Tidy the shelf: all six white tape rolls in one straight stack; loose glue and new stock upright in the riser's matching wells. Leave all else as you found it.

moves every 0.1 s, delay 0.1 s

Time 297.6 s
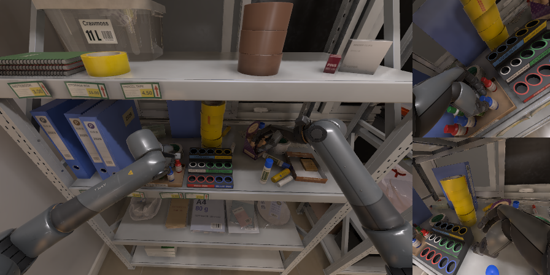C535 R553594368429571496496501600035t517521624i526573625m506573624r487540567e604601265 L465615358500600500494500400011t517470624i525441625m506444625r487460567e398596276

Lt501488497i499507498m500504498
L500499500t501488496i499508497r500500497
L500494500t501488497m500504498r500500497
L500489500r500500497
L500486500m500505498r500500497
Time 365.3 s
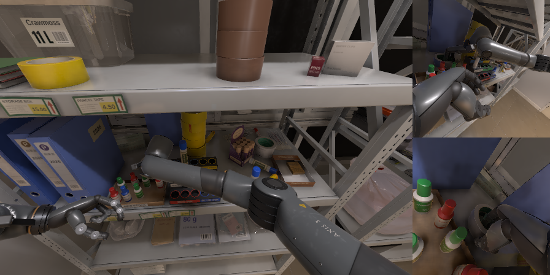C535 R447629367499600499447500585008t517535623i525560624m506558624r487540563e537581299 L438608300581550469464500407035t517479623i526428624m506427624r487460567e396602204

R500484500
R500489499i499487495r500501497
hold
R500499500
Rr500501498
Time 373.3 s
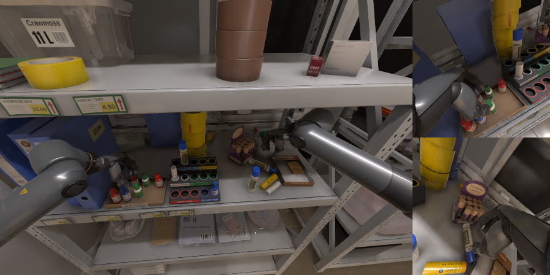C535 R566606368492600499474499596035t517522623i526573625m506572625r487540566e619573267 L436606338529596500503499400032t517477623i526429625m506429625r487460567e377583237

R476505480497486506500
R485501489497489505500
R494500496498493503500
R498500499
R500500500500500501500
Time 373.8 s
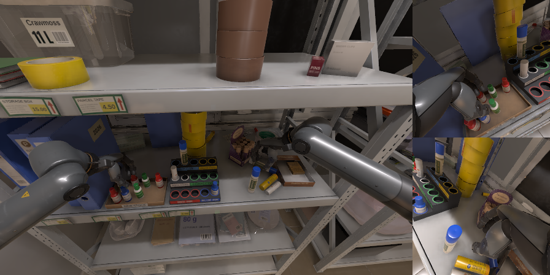C535 R555608358485598491452501588035t517522623i526573625m506572625r487540566e619575264 L435606338526597502505500400032t517477623i526429625m506429625r487460567e377583236

hold
hold
hold
hold
L507507499
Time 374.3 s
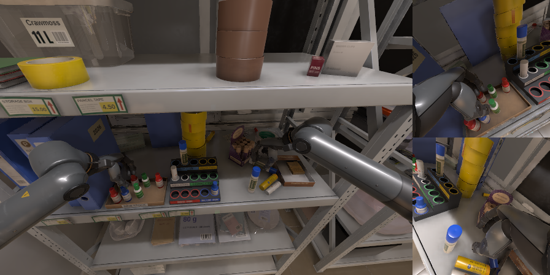C535 R555608358484598491452500588035t517522623i526573625m506572625r487540566e620575264 L435606338526597502505500400032t517477623i526429625m506429625r487460567e377583237

L512513498
L510516498
L504516499
L501513500
L500510500
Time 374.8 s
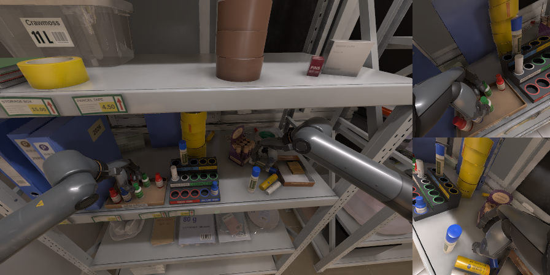C535 R555608358484598491452500588035t517522623i526573625m506572625r487540566e619575264 L438613337526597502505500400032t517477623i526429625m506429625r487460567e378585237

hold
hold
L500500500
Lt500496500i500505500m500505500
hold
Lt500496500i500505500m500505500
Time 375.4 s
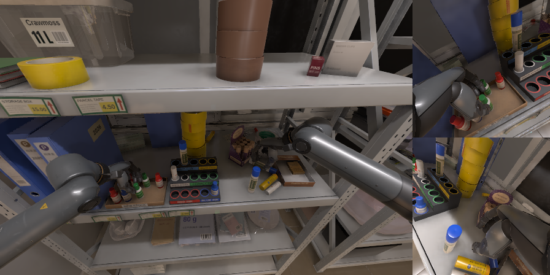C535 R555608358484598491452500588035t517522623i526573625m506572625r487540566e619575264 L438615337526597502505500400028t517475623i525431625m506431625r487460567e378586236

Lt500497500i500505500m500506500
Lt500497500i500505500m500505500
Lt500497500i500505500m500506500
Lt500497500i499505500m500506500
Lt500497500i499505500m500506500
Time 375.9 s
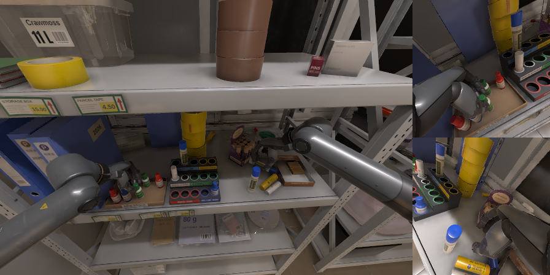C535 R555608358484598491452500588035t517522623i526573625m506572625r487540566e620575264 L438615337526597502505500400015t517471623i525439625m506440625r487460567e378586236

Lt500496501i499506500m500506500
Lt500501500m500501499
Lt500494498i500503498m500503498r500500499
Lt501488496i500504498m500505497r500500497
Lt501485496i500505498
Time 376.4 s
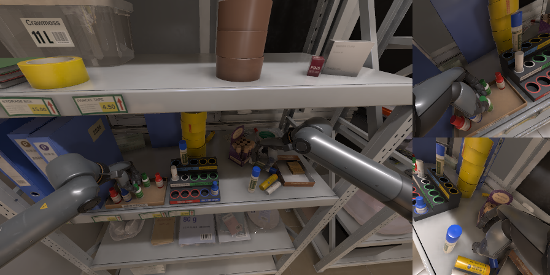C535 R555608358484598491452500588035t517522623i526573625m506572625r487540566e619575264 L438615337526597502505500400010t517470624i524443625m506444624r487460566e378586236

Lt501489497i500504498r500500497
L500497499i500506498m500506498r500500497
L500492499t501489497r500500497
L500487500r500500497
L500484501i499507498m500506497r500500497
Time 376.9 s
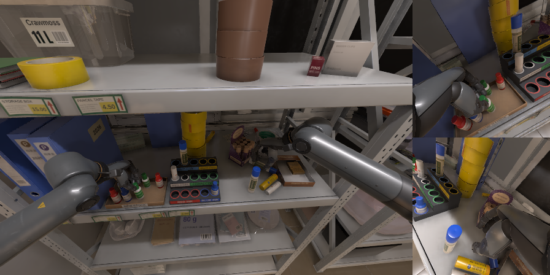C535 R555608358484598491452500588035t517522623i526573625m506572625r487540566e620575264 L438613337526597502505500400008t517468623i524443625m506444625r487460561e378585236

L500487500
Lt501488497m500507497r500499498
Lr500499498
Lt501487496
Lm500507496r500499499
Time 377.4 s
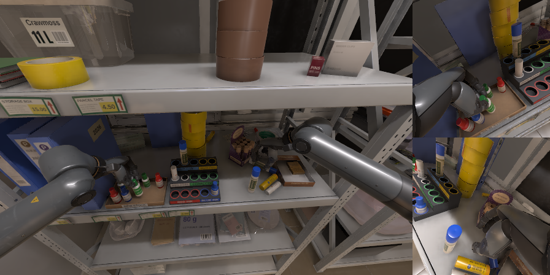C535 R555608358484598491452500588035t517522623i526573625m506572625r487540566e620575264 L438609337526597502505500400008t517468623i524443625m506444625r487459558e378584237

L503496500500502499500i499508497
L508490500499506499500t502487496r500499499
L515487501499510498500t502486496
L522490501498513497500m500508496
L528494500499515495500
